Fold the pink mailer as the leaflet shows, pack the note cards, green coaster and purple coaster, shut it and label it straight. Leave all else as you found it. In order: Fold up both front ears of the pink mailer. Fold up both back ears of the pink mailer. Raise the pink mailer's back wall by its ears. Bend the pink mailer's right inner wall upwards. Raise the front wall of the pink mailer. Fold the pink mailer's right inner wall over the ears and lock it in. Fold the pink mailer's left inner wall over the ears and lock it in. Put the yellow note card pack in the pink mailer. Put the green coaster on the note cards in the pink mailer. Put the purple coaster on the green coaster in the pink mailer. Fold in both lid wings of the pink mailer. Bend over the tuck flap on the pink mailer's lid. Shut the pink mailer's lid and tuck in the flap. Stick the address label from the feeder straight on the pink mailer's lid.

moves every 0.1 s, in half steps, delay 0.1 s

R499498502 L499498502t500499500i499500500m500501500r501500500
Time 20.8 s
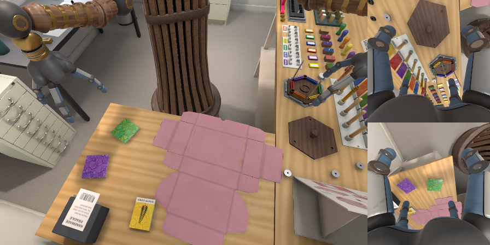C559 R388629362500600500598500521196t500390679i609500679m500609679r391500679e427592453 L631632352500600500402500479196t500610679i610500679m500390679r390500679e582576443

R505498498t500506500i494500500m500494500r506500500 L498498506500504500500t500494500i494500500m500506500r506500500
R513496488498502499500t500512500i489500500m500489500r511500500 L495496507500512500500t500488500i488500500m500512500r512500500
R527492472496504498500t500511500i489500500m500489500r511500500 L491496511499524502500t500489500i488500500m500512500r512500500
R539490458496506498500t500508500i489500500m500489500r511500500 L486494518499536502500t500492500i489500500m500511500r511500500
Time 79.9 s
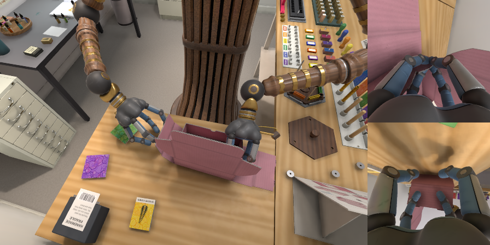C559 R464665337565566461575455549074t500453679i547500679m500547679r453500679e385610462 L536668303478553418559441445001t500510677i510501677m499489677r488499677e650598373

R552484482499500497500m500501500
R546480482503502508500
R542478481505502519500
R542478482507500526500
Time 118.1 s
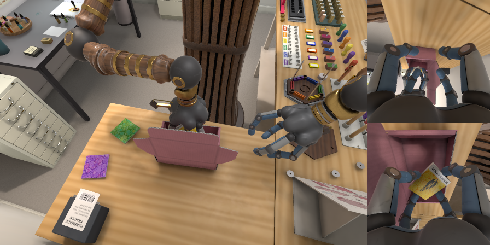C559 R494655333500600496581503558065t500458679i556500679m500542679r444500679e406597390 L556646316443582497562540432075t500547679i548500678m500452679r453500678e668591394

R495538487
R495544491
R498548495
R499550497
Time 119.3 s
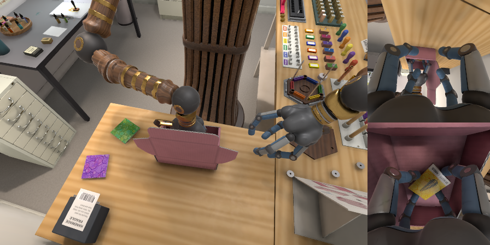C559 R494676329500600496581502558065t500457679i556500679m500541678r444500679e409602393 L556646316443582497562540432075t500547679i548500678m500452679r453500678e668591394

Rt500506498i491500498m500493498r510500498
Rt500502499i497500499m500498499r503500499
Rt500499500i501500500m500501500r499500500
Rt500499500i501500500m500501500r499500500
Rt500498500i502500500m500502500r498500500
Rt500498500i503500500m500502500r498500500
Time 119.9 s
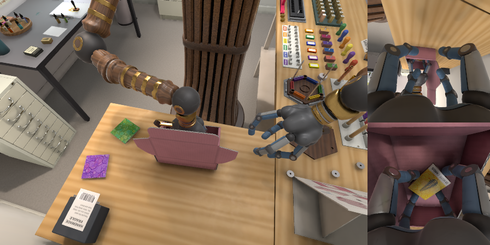C559 R494676329500600496581502558069t500455679i557500678m500544678r442500679e409602393 L556646316443582497562540432075t500547679i548500678m500452679r453500678e668591394

Rt500493500i506500501m500507500r495500500
Rt500486500i513500501m500515501r490500500
Rt500486500i517500501m500516501r490500500
Ri518500500r494500500
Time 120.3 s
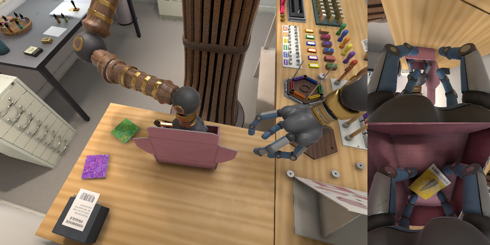C559 R494676329500600496581502558095t500442679i566500679m500556679r433500679e409602393 L556646316443582497562540432075t500547679i548500678m500452679r453500678e668591394

Ri514500500m500508500r499500500
Ri510500500m500506500r501500500
Rt500499500i505500500m501505500
Ri503499500m501504500r501500500
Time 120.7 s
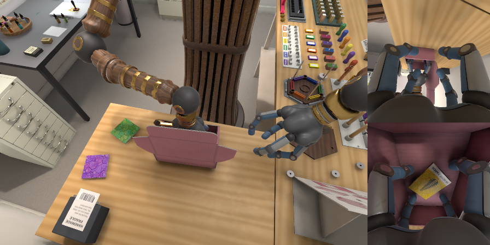C559 R494676329500600496581502558106t500438679i577500678m500563679r433500679e409602393 L556646316443582497562540432075t500547679i548500678m500452679r453500678e668591394

Ri496500501m500501500r505500500
Ri489500501m500499500
Ri488500500
R499500502i488500500
R499496502t500506499i494500500m500492499r509500499
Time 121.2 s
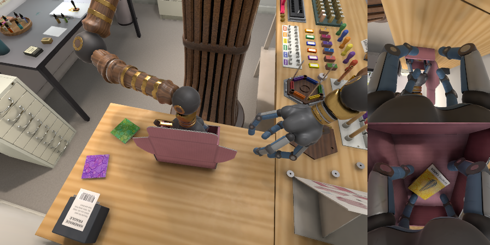C559 R494676329500600496581502558106t500438679i569500679m500563679r437500679e409602393 L556646316443582497562540432075t500547679i548500678m500452679r453500678e668591394

R499486502t500516496i483500497m500477495r523500495
R497474503t500499500i496500500m500501500r499500500
R498460504r491500501
R500448506i505500501
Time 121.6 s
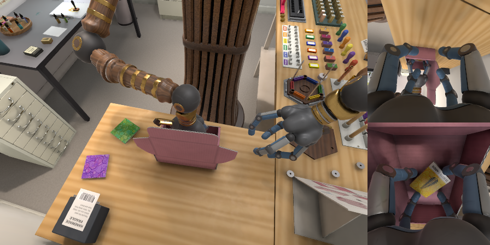C559 R493672329500600496581503558091t500444678i559500678m500554677r446500678e408601393 L556646316443582497562540432075t500547679i548500678m500452679r453500678e668591394

R497436512
R490430515t500499500
R472438521
R453452526
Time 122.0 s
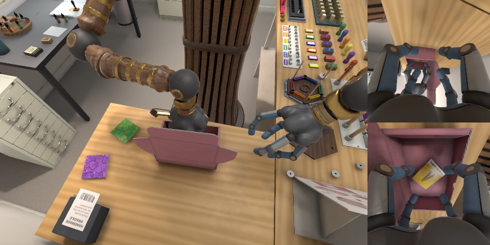C559 R492659332500600495581503558104t500438679i562500679m500562679r438500679e404597392 L556646316443582497562540432075t500547679i548500678m500452679r453500678e668591394

R430470528503500499500
R411484528504500500500
R400494528
R397498529504500502500
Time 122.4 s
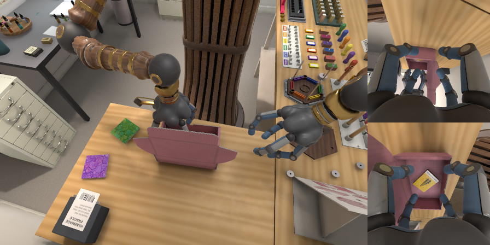C559 R476653337500600496581502558105t500438679i562500679m500562679r438500679e391595404 L556646316443582497562540432075t500547679i548500678m500452679r453500678e668591394

R396498527504500500500
R396500527504498500500
R398504528504494502500
R398508528504488502500
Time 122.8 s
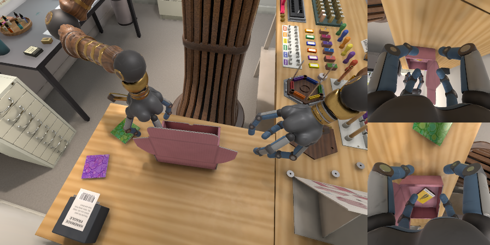C559 R454653343501600499580500560105t500438679i562500679m500562679r438500679e378591420 L556646316443582497562540432075t500547679i548500678m500452679r453500678e668591394

R399518526502480501500
R401524525500474500500
R415524524500472500500
R429522521502476501500
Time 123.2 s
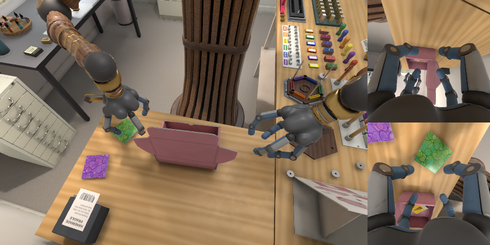C559 R432657348501600500570500572105t500438679i562500679m500562679r438500679e369585435 L556646316443582497562540432075t500547679i548500678m500452679r453500678e668591394

R449516514502482501500
R468510509499488502500
R487504505
R497500503
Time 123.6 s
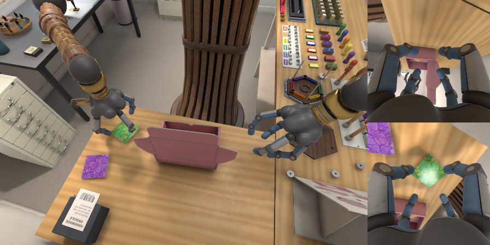C559 R422661351500600500560500580105t500438679i562500679m500562679r438500679e367582440 L556646316443582497562540432075t500547679i548500678m500452679r453500678e668591394

R499498502500500500500
hold
R501500503t500497500i503500500m500503500r497500500
R501508503t500496500i504500500m500504500r496500500
R501518503
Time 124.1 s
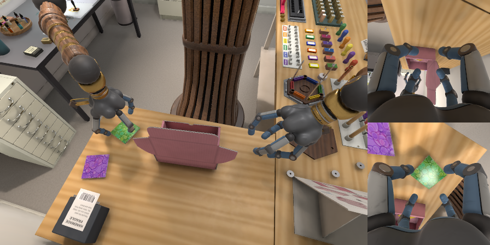C559 R422662351500600500560500580109t500436679i565500679m500564679r436500679e367583440 L556646316443582497562540432075t500547679i548500678m500452679r453500678e668591394

R499532502
R497544503500498500500
R498548504
R499546502
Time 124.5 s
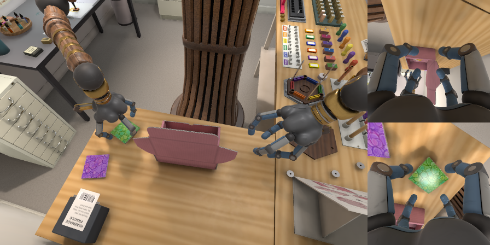C559 R422671351501600500559499581112t500434679i566500679m500566679r434500679e368586440 L556646316443582497562540432075t500547679i548500678m500452679r453500678e668591394

R499536502
R501526503
R501514503
R499506502
